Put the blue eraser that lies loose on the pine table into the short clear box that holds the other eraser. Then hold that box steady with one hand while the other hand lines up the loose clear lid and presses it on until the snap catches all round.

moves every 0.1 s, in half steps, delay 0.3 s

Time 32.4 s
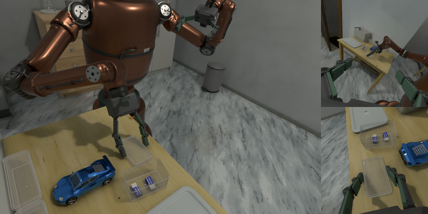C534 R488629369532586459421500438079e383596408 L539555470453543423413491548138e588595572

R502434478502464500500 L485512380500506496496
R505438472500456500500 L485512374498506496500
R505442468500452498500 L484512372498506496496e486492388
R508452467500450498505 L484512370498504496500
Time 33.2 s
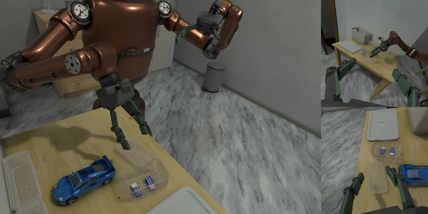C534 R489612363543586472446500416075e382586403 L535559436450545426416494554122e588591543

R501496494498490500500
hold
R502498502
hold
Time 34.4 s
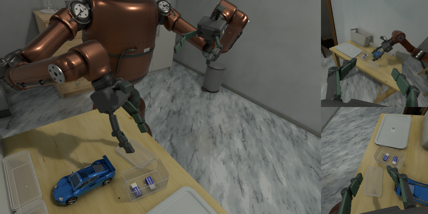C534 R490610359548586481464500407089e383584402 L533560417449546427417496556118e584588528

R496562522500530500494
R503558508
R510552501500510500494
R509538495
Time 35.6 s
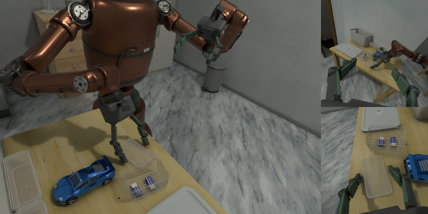C534 R489629366540586467437500422095e380593407 L533560417449546427417496556118e584588528

hold
hold
hold
R500498500500500500495
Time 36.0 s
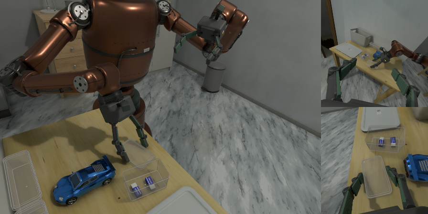C534 R489630365540586467437500422080e380593407 L533560417449546427417496556118e584588528

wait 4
R500492502 L499500492500500500487
R498480502500498500500 L498502482
R496460502500494500500 L496504465500502498500
R494442499500488500500 L493506451
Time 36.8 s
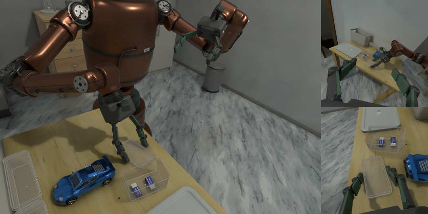C534 R489629365540586467437500422079e380593407 L533560417449546427417496556118e584588528

R492428499500478500500e491470489 L490506439500504498500
R490420495500468500500e491468489 L489506430
R493424489500460498500 L492506427498504498500
R496434483500456498500 L490506425
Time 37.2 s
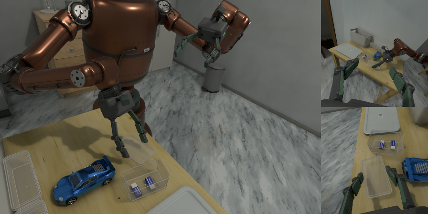C534 R488623366541586469440500420079e379591406 L532561411449546428418496556105e583587524

R503448476500454498500 L492506425498502496500
R507458469500452500500 L490506425
R514470461500452500500 L490504425500502496500
R519480456498452500500 L492506427500502498500
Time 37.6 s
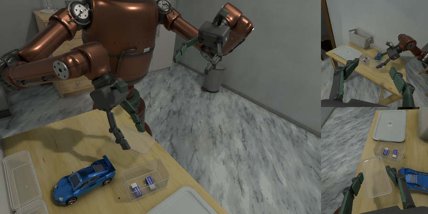C534 R487611364548585479460500408079e378585404 L531562399447547429419497559105e579584515

R521490450498454500500 L492506427500504498500
R524496444498454500500 L490508426
R526500442498454498500 L490508426498502498500
R528504441498454498500 L490512426498502498500
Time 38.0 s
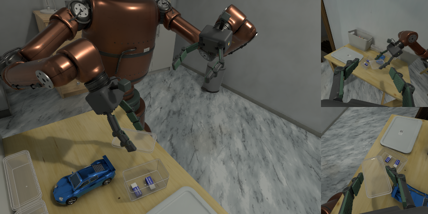C534 R489606357551586493486500401079e384582401 L529563387447548430420498560105e574580505

R528508441498454500500 L492514427498502498500
R528508441498454500500 L492516429500502498500
R528508443498456500500 L491518431500502498500
R526504448496460500500 L491516437500502498500
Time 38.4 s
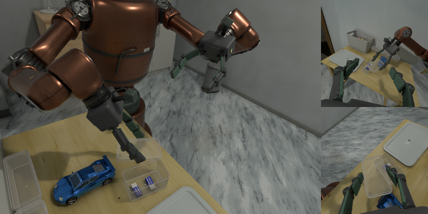C534 R494607347552585508513501401079e396579397 L528565374445548432421499562105e568576497

R520502460496468500500 L491514451500502498500
R513500473496476502500 L494512465
R506500485 L498506482500500498500
hold
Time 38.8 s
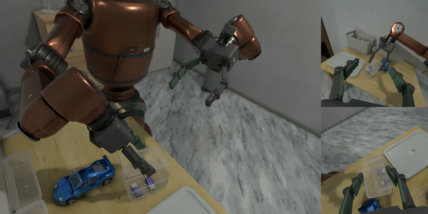C534 R498608338549585520538500407079e414571394 L526568363444549433423499564105e560570488

hold
L500500502
hold
hold
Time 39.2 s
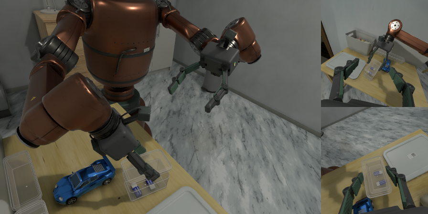C534 R499608335547585523545500411079e424564394 L526569359444550433423500564105e556567484

R500496502 L500502500
Re500506498 L500506500e504508500
Re497514494 L500516500e512514501
Re495522491 L502524500e520524502
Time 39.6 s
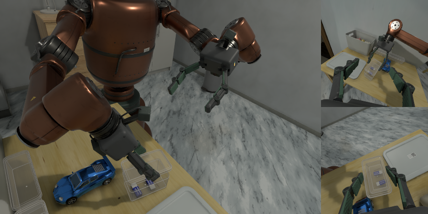C534 R499608335547585523545499411079e424564394 L526569359444550433423500564105e556567485

R500496500e493522489 L502534500e522528502
Re492530485 L500538500e526538501
Re490540481 L500546500e532548497
Re490544479 L502550498e534554498
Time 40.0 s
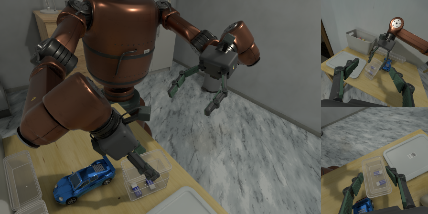C534 R499608335546586523545500411079e423565393 L526573359445550433423500564105e558569485

Re492542479 L500552500e532556497
Re494540479 L500548502e532556497
Re494542479 L498550502e532556497
R500500500502498498500e496540479 L500550502e534554498
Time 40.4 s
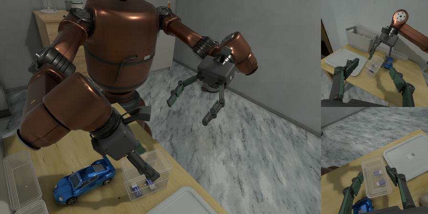C534 R499608335546586523545499411079e422571391 L526581359445550433423500564105e562576485

Re498538482 L498544502e530548497
Re500532484 L500536502e528540499
R500498502500500500500e499526488 L498528504e522532498
R500500502e499520490 L500522504e520522500
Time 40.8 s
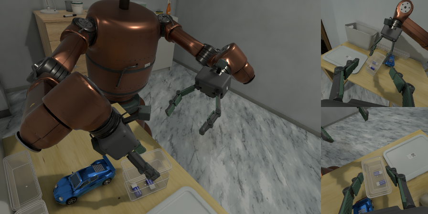C534 R499608335547585523545500411079e420578387 L526589359445550433423500564105e568585484

R500502502e499514494 Le514512501
L498504502
hold
hold
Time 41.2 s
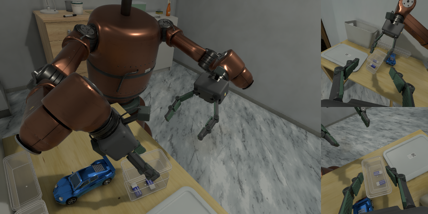C534 R499608335547585523545500411079e420583385 L526594359445550433423500564105e572591484

hold
hold
R500500500
R500496502 L500506500
